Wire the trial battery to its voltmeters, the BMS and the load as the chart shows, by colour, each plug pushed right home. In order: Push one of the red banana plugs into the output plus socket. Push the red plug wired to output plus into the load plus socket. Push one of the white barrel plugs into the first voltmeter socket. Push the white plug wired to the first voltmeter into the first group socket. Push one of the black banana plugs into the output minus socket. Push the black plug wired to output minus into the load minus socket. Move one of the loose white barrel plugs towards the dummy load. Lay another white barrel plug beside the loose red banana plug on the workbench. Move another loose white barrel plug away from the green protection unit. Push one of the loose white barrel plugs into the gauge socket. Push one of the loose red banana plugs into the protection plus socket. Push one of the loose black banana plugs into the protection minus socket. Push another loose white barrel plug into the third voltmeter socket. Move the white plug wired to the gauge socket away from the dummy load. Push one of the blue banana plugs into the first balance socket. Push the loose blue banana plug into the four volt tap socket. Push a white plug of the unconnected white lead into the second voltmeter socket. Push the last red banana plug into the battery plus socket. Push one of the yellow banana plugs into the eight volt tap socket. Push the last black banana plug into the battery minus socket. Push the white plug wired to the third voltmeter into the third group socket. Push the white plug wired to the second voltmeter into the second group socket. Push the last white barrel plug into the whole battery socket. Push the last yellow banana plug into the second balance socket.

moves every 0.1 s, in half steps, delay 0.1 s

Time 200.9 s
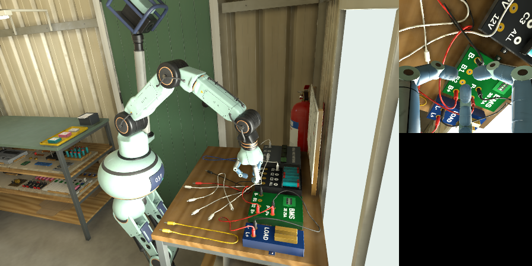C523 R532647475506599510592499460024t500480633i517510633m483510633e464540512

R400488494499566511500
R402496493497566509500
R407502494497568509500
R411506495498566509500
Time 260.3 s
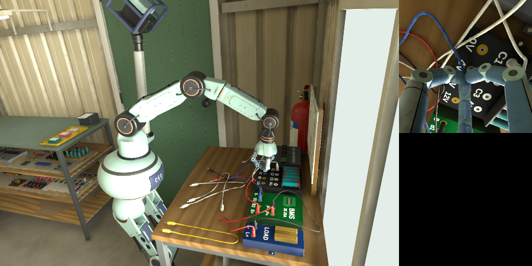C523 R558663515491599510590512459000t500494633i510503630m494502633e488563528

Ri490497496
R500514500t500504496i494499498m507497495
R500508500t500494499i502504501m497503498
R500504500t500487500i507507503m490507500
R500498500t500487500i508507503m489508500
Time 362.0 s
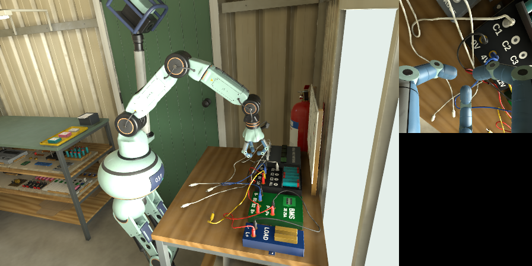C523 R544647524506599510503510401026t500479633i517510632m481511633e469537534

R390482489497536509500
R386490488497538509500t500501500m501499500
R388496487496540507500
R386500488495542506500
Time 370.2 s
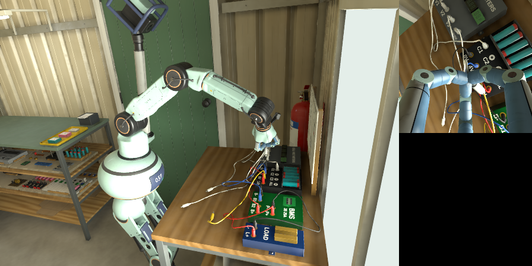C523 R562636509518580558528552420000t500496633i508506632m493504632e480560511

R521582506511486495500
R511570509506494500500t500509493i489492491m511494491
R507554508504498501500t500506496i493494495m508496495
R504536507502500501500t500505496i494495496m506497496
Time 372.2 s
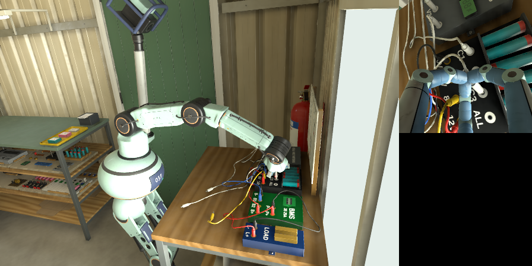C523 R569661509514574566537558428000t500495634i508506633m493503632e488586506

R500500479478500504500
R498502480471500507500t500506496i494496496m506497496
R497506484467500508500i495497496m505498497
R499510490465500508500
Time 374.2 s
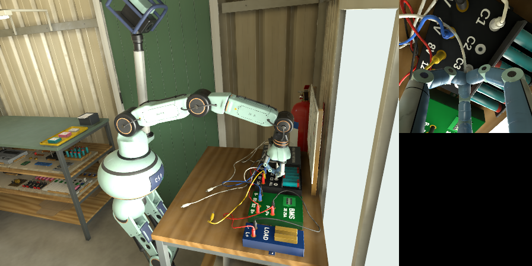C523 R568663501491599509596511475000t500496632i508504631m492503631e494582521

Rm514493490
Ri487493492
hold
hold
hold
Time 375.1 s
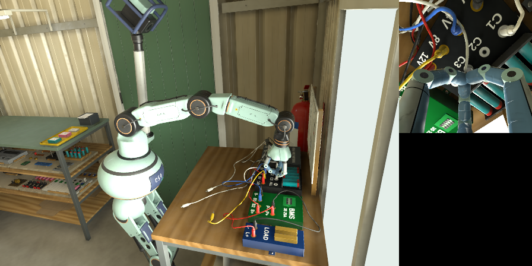C523 R568663501490599508598511485000t500496632i508504631m492503631e494583522

R504524501
hold
R499524504
R494524508
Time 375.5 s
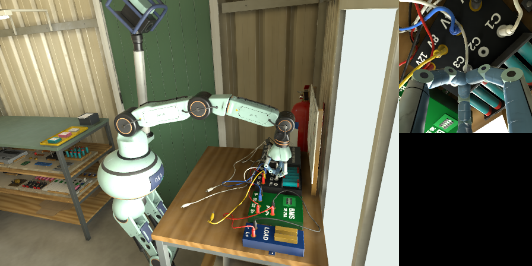C523 R569663501490599508598511485000t500496632i508504630m492502631e494584522

R490524503m514494491
R491524497
R495524491t500511493
R503516491
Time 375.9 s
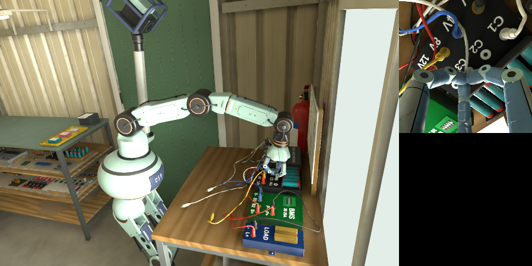C523 R567664501490599508598511485000t500496632i508505631m492502631e493581522

R505516496
R506518500
hold
hold
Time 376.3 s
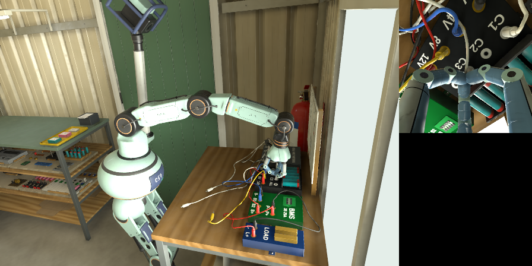C523 R568664501490599508598511485000t500496632i508504631m492502631e494583522

R502518499
hold
hold
R506522498
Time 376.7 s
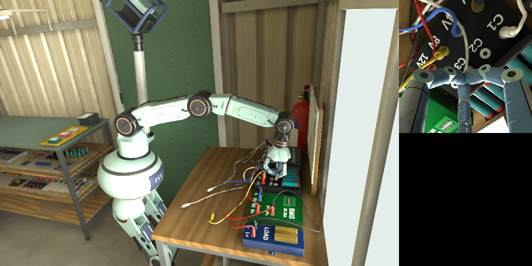C523 R568664501490599508598511485000t500496632i508504631m492502631e494583522

R510528497
hold
R504528501
R501528504
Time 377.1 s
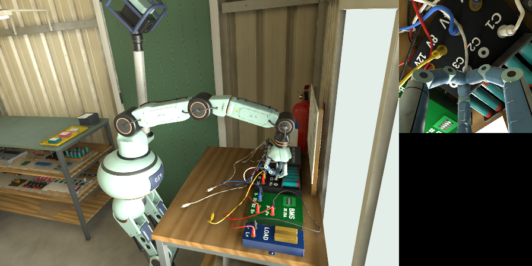C523 R569664501490599508598511485000t500495632i508504630m492502631e494585522

R496528507
R493528504
R491528498
R498528492
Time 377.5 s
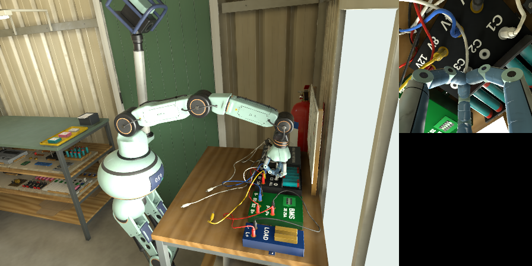C523 R568664502490599508598511485000t500496632i508504630m492502631e494582522

R503526491
R505526496
R506528500
R504528501
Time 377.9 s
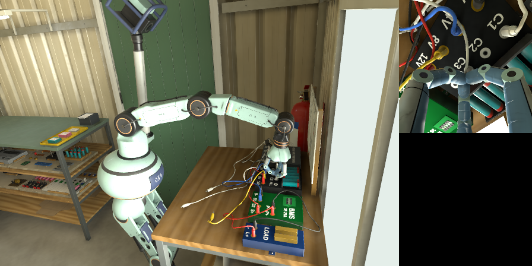C523 R568664501490599508598511485000t500495632i508504630m492502631e494584522

hold
hold
R502520499t500509494i489494493m512496492
R502512499t500499498i497499498m504500497
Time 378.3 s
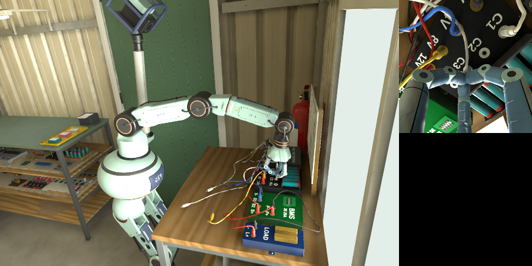C523 R568664501490599508598511485000t500495632i508504630m492502631e494584522

R502504499t500489500i506504501m494506501
R502498499t500486501i509506503m491508502
R500494500t500486502i509507504m490509503
R500492500t500493501m494506502
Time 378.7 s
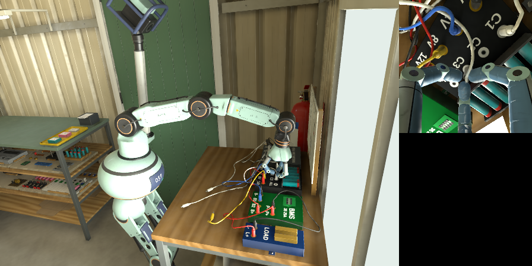C523 R569663501489599509598512485020t500482633i516509632m484508632e494584522

R500480500t500498500i502502500m498502500
R500466500499500498500t500501500
R500436500496500493500
R500418500493500490500
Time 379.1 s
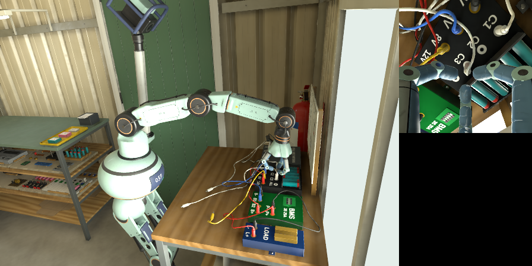C523 R569655501492599507598509485024t500480633i517510632m482510633e492577522

R500440500490500486500
R502480499488500487500i500499500
R504506499
R502520499
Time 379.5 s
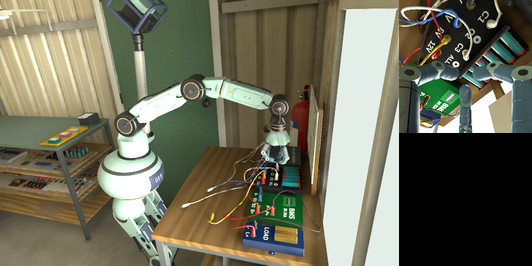C523 R570647501500600500599500484024t500480633i518510632m482510632e488565525

R500518500
hold
hold
hold
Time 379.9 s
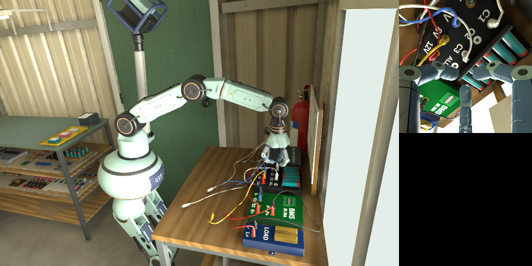C523 R570649501500600500599500484024t500480633i518510632m482510632e489566525

R500504500t500505500i496498500m504497500
R500510500
R501516502t500505500i496498500m504498500
R501520502t500504500i496498500m504498500
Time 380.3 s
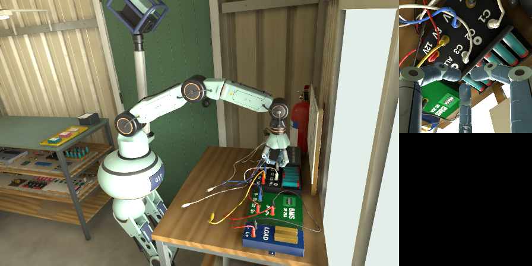C523 R570651501500600500599500484015t500485633i514508632m486508633e489566525

R500520500t500504500i496498500m504498500
R500520500t500504500i496498500m504498500
R500520500t500505500i496498500m504497500
R500520500498500501500t500505500i496498500m504497500
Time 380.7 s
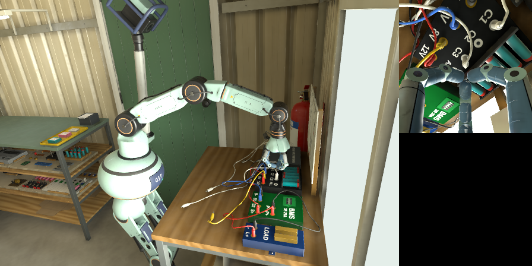C523 R570656501500600500599500484005t500491633i509505633m490505633e490568525

R500518500t500505500i496498500m504497500
R500512500i496497500m505498500
R500510500t500502498i498498498m503499498
R500512500t500504497i496497497m504497497
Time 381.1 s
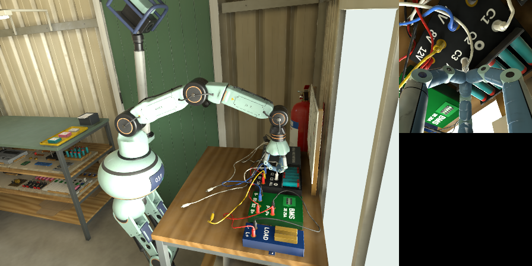C523 R570659501500600499599500484000t500493634i507504634m493504634e490570525

R500514500m504497496
R500516500
R500514500
R500516500t500510494i489493492m512493491
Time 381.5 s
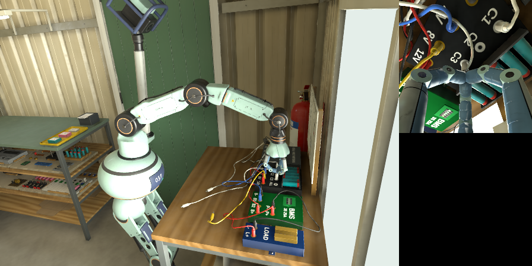C523 R570661501500600499599500484000t500494633i507504633m493504633e491570525

R500520500t500515489i482489484m518489483
R500520500t500517487i480488480m521488479
R500524500t500516487
R500528500
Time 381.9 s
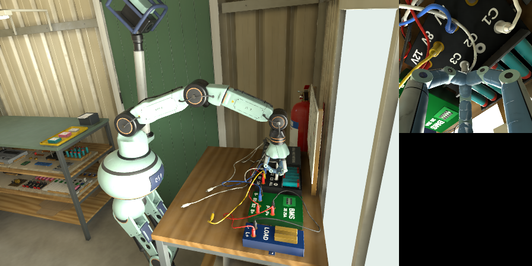C523 R570662501500600499599499484000t500495631i505504631m494504632e491571524

hold
Rt500516488i481487481
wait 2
R500520500t500513490i484489484m519489483
R500512500t500502496i494495493m508495492
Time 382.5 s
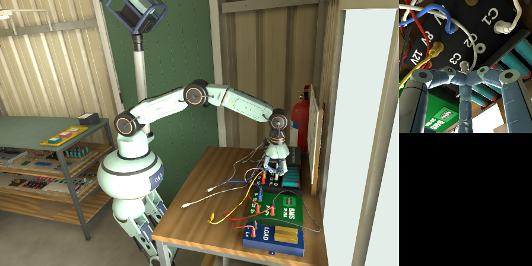C523 R570662501501600499599499484000t500495631i505504631m494504632e491571525

R499506498t500489501i508503500m494503499
R499500498t500485503i512506502m489506501
R500494500t500486503i514507503m489507502
R500490500t500494501i513508504m493505502
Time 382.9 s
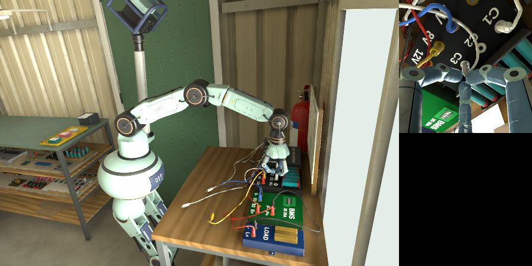C523 R570661501500600499599500484018t500481633i513507631m485508632e491571524

R498480501i508505503m498502501
R490464501499502498500i501501501
R461446503500512500500i498499500
R433436505501526502500i497498499
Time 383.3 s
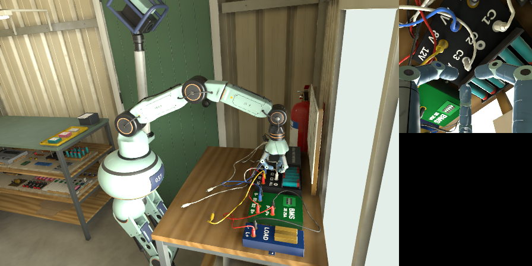C523 R568656501501600499598499483026t500480633i520511633m483510633e489567525

R412444507501544504500
R402462508501558504500
R400478509501564504500
R402488508501566504500
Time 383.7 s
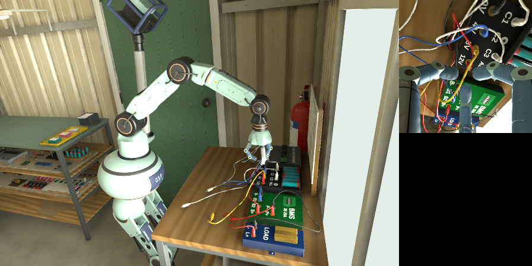C523 R546645503499600500583501444024t500480633i517510632m483510633e473542527

R406494507499566504500
R411498508499566504500
R412502507499566502500
R416506506498564501500
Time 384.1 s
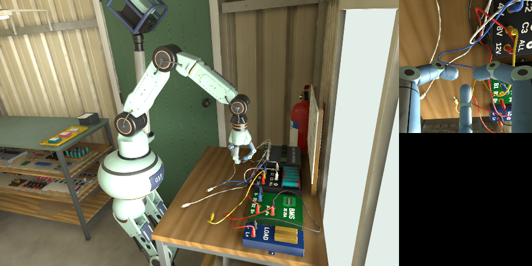C523 R526644504498600500545501411024t500480633i517510632m483510633e461531529

R419508507498564501500
R423510506498564501500
R426514505498564501500
R433518505500564500500
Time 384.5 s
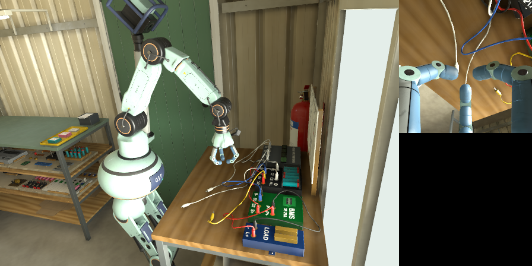C523 R511646505499600500504500400024t500480633i517510632m483510633e453525531

R445520504500558500500
R459520504498550501500
R476516503498534501500
R490512501500520500500
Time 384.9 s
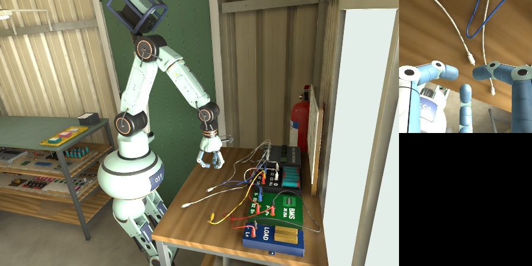C523 R500651506500600500462500408024t500480633i517510632m483510633e448522531

R496506499500510500500
hold
hold
R502518501500500500500
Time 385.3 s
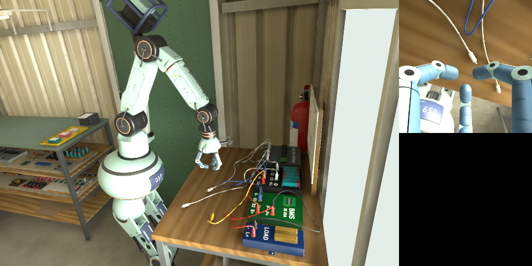C523 R499651506500600500458500409024t500480633i517510632m483510633e448522531

R502538499500502500500
R504560499500504500500
R504574499500504500500
R504578499500504500500
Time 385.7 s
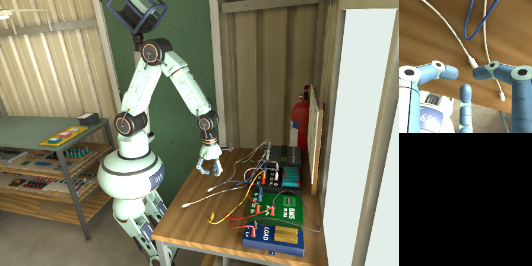C523 R500664506500600500455500411024t500480633i517510632m483510633e457528527

R502568499
R500556500
R500544500
R500530500
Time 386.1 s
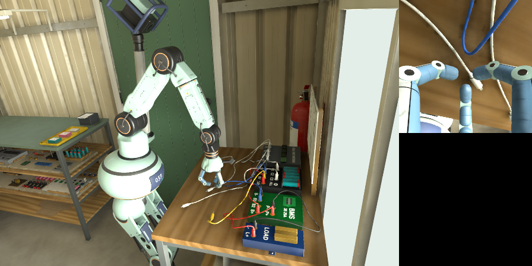C523 R500676506500600500454500411024t500480633i517510632m483510633e464535524

R500516500
R498508501
hold
R500500500
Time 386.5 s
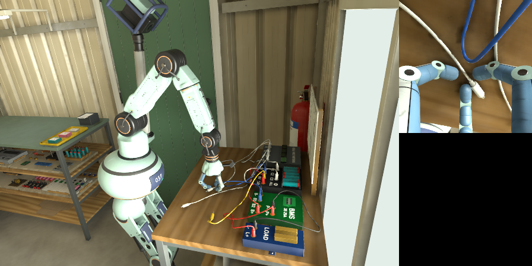C523 R500679506500600500455500411024t500480633i517510632m483510633e467538523

hold
Rt500504500i496498500m504497500
hold
Rt500504500i496498500m504497500
Rt500504500i496498500m505498500
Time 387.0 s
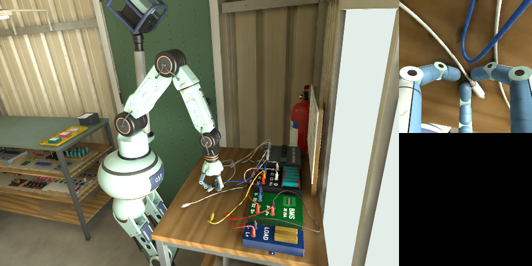C523 R500679506500600500455500411015t500484633i514508632m487507633e467537523

Rt500504500i496498500m505498500
Rt500504500i496498500m505498500
Rt500504500i496497500m505497500
Rt500505500i496497500m505497500
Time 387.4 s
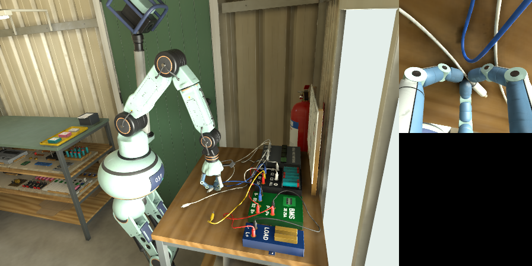C523 R500679506500600500455500411006t500489633i510506633m491505633e467537523

Rt500505500i500500499m505497500
Rt500506499i500500499m506497499
Rt500506499m506497499
Rt500506499m506497499
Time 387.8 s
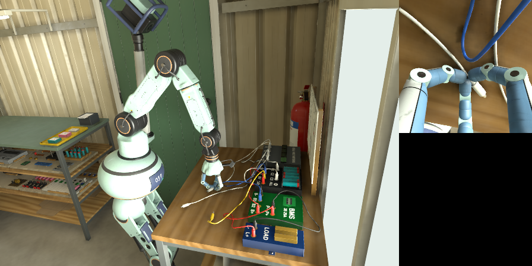C523 R500679506500600500455500411002t500493633i512507634m494503634e466537523

Rt500506499
Rt500504497i495497497m505497496
Rt500508494i489494493m511493491
Rt500511491i485491489m516491486
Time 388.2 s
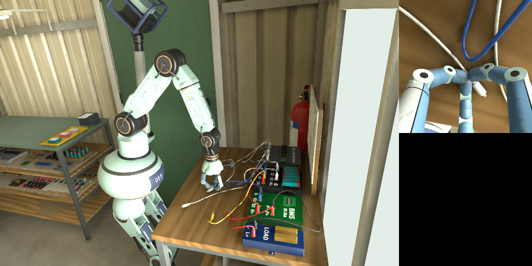C523 R500679506500600500455500411000t500495634i511506633m494503634e466537523

Rt500512490i485491488m517490485
R500498500t500512491
R500490500
R500478500t500510493i488493491m515491488
